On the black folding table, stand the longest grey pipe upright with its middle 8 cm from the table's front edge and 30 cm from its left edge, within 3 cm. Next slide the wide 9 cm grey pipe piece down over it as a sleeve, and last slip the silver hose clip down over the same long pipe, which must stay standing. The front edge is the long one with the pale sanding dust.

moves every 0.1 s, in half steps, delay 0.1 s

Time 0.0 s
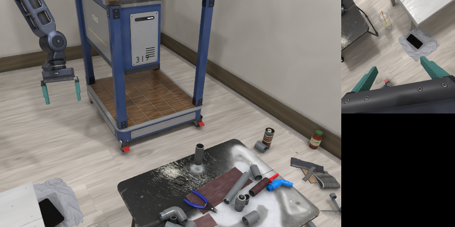C535 R399662497514591461402508482110e351492540

hold
R506500500500494500500
R517502496500486500496
R540508489502468500500
R564512483504446501497
R591518475504424501500
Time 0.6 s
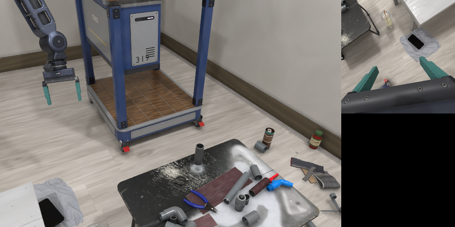C535 R402663496517591463404507474103e353492536

R610520472505406503496
R624524467505394505500
R630524466504386509496
R628526466501384513500
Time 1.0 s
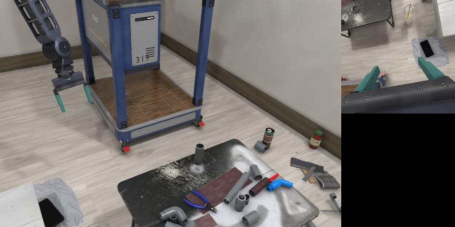C535 R418666492530592477427507432095e365494521

R628526466498384516497
R624526465495386519500
R620526464492390523500
R612524464490396524496
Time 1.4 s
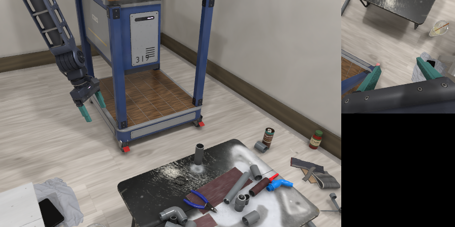C535 R440671486530595497486501401092e391494499

R604522464490402524500
R597520465490408524496
R593520466488412524500
R593520466488414524500
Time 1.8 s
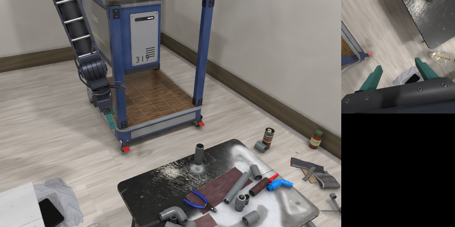C535 R455674481517598503536497407084e427493483

R594520464486414523497e770502460
R594518462485410525500e771508479
R598518463484408525496e769516497
R603520460484404525500e764522516
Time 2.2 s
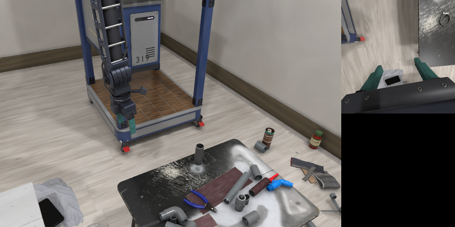C535 R467677476506600502570497429077e466494478

R608522457482398524496e758530533
R615524452482394522500e750538548
R622522450483390520497
R626522449484386516500
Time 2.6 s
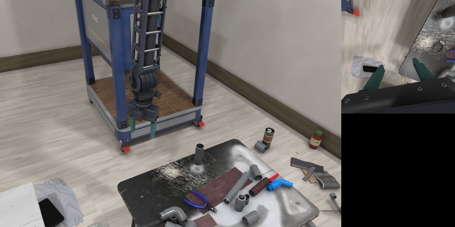C535 R484681469495600492597503475070e503499484

R629524452484384513496
R632524450485384509500
R633526453488384505496e621546559
R635524455492384500500e582540541
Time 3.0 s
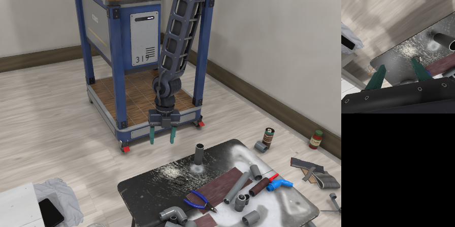C535 R506685461498598481591510541062e528506494

R637524456493384494497e542536521
R636524458497384489500e499530498
R638524460498384485496e461528476
R631524463500388484500e448532468
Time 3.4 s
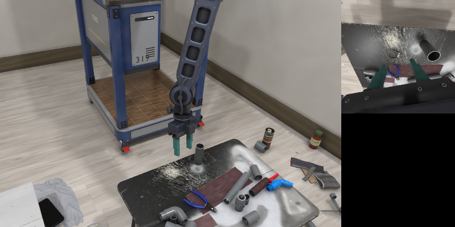C535 R524688455511598481557509582055e532510495

R624522465502394482500e479544486
R620520466503398478496e509560504
R623520469508396477500
R624522473510392476497
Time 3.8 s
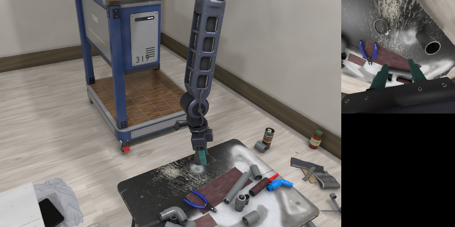C535 R544692449528596493505506600051e531518494

R625522471512388476500
R620520474512390476497
R609518476512398478500
R591516482511414480500
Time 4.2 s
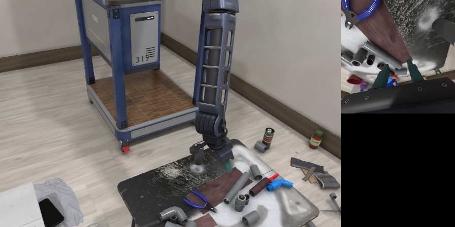C535 R565695444537590522444503583045e535536498

R569512486508434484500
R546508491505456489500
hold
R511502497501488496500
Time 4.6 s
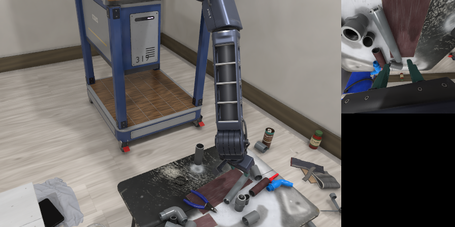C535 R574697443534587536422505562045e534551500

hold
hold
hold
hold
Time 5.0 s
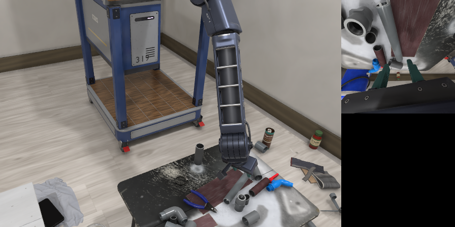C535 R574697442534586537421505561045e533552500

R500510500
R502526500
R502550500
R502570500
R502576499
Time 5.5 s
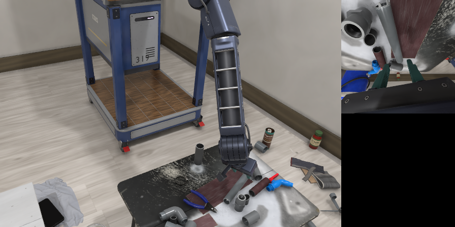C535 R574701442534586537421505561045e531559502

R502574500
R502556499498502500500
R500536500
R500518498
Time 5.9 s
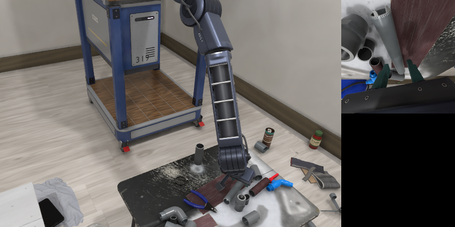C535 R575712442534586537421505561045e526573504

hold
R500504500500500500500
R500500500500500500470
R500500500
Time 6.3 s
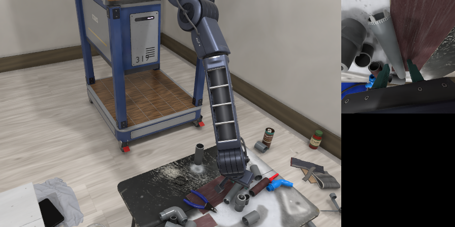C535 R575714442534587536421505561045e525574505

hold
hold
hold
hold
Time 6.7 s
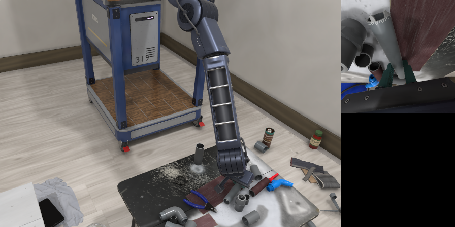C535 R575714442534587536421505561026e525574505

hold
R500500500
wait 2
R500490500
R500476500
R498452500498498500500
R494430500494496499500e537388474
R485412500487490495500
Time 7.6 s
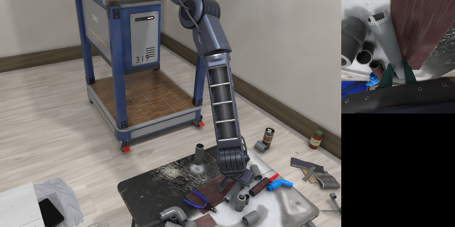C535 R575710442534587536421506561026e529566503

R475404502476484490500
R462406503463474484500
R449412506451468482500
R441422506443462480500
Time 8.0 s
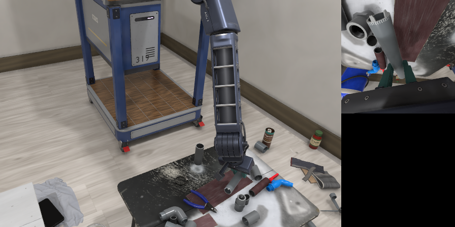C535 R571696442537589527417519553026e533539497

R436428507439462479500e412342439
R438434507443462480500e379368433
R442438508447464483500
R449442508450466485500
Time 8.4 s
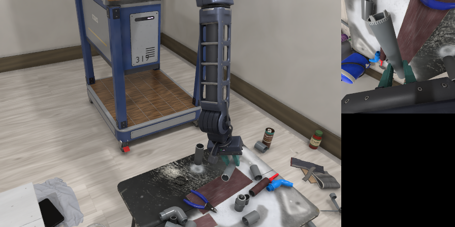C535 R561686443544589507413541527026e518517488

R451446506454468486500
R455448505458470487500
R457448506462472488500e350464465
R457446508460470488500e421454486
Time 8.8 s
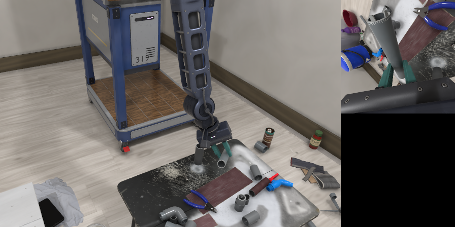C535 R554677444550586493414551501026e491509479

R448438510452466486500e499436506
R436428507442460485500e531426516
R426422508435456486500
R423426510431452487500
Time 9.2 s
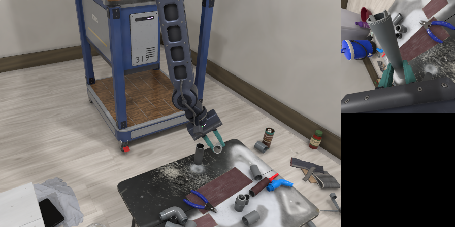C535 R546668445559579483420554473026e491499480

R428448517433450489500
R435484527435448490500
R448530536436444490500
R458570543438442491500e487612484
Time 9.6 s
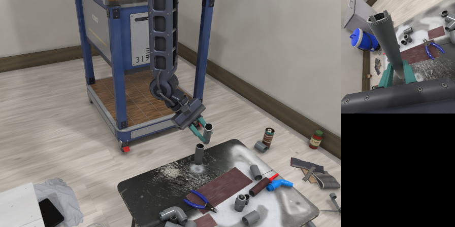C535 R534661449570566474437540433026e491498480

R467604551440440491500
R472616555445440490500
R477612552454448493500
R481600545463456493500e531632510
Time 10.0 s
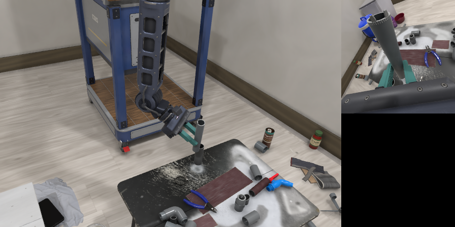C535 R530677456580556479464518408026e490520479

R484588537470464495500e593626533
R485584533474468496500e641632554
R488580530478470497500e652638569
R493566521484478498500e614614562
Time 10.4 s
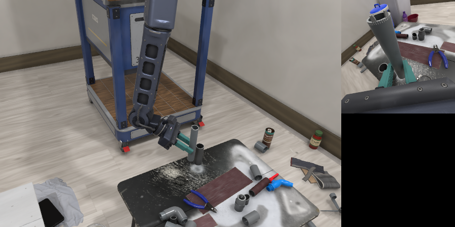C535 R527691462585551487482505402026e506540485

R497548512e568580542
R499526504
hold
R500504500498500500500
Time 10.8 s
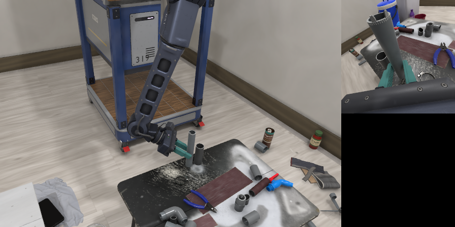C535 R527697463586550490488501401026e514550490

hold
R500500500
hold
hold
R500504500
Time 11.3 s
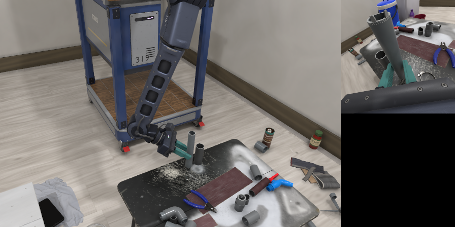C535 R527697463586550489488500401026e514550490

R500510500
R500520500
R500524500
R500524502
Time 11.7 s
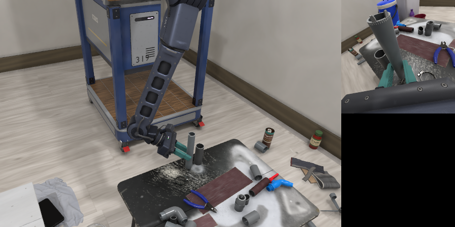C535 R527699463586550490488500401026e514552490

R500518500500500500531
hold
hold
R500504500
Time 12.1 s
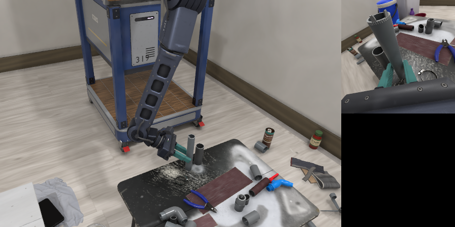C535 R527702463586550490488500401057e513555491

hold
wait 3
R489496501
R479492503500500500504
R463484507500506500500e504494499
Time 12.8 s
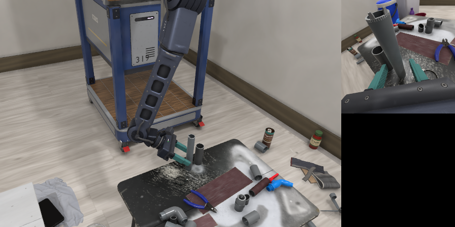C535 R526701463586550489488500401057e513554491

R456478512501514502506e514490503
R458468518501528502500e530478505
R469458525501544502500e538462505
R490452533503560503500e562452516
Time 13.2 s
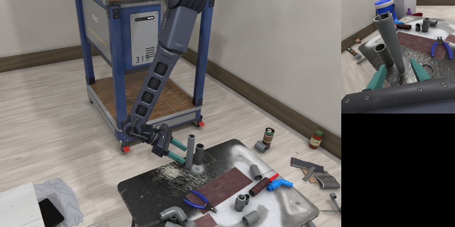C535 R520698465585551483480501402063e516552491

R505448538506574501500e596452536
R517446541505582503500e630454559
R519446546505586503500e651458579
R520446544503588503500e660456596
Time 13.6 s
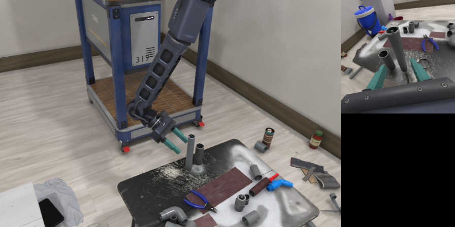C535 R521689471569553451441503419063e532544498

R522452543503588503500e662458611
R528466538503588503500e661462625
R533482531503588503500e657468640
R542504523503590503500e632470630
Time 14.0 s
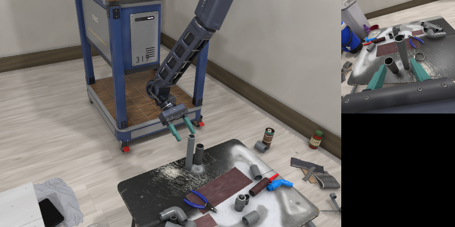C535 R524684476544555429414503449063e556538515

R551520517503590503500e612474621
R557532512505590503500e589478605
R561540513505590503500e580486602
R558540515505584503500e568496597
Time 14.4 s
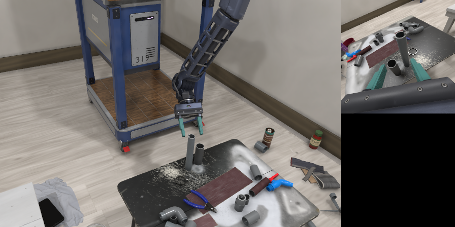C535 R531686478507557418400502492063e571535532

R554538516506576501500e550500572
R544530515506558500500
R534522511504542499500
R523514508504526499500
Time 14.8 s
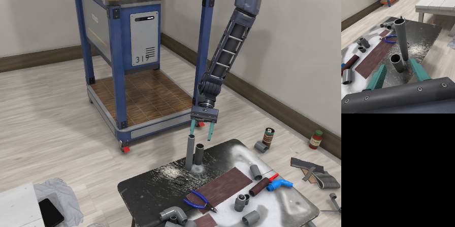C535 R539692481474559423405500532063e577535541

R512508503502514500500
hold
hold
hold
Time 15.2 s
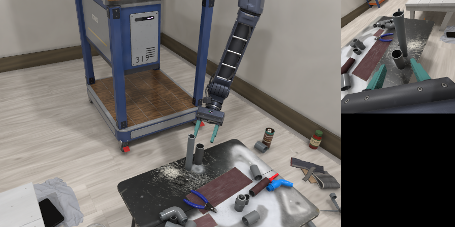C535 R540693481470559425407500538063e577535540

hold
R498506491
R492514482
R486528464
R479540451
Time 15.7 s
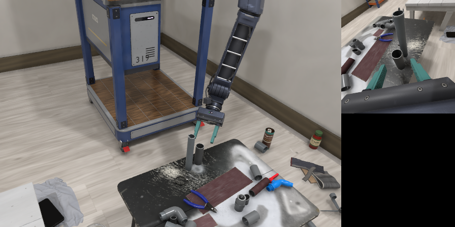C535 R540694480469559426407500538063e576537539

R476544447500498500500
R480542448
R483532461
R490520473
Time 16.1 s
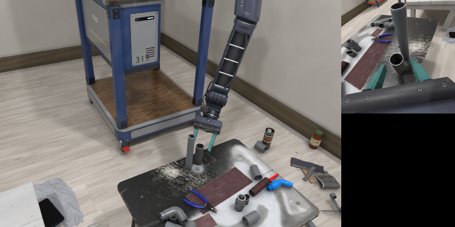C535 R536700472470559425407500537063e572544536

hold
hold
R499502498
R500500500500500500460
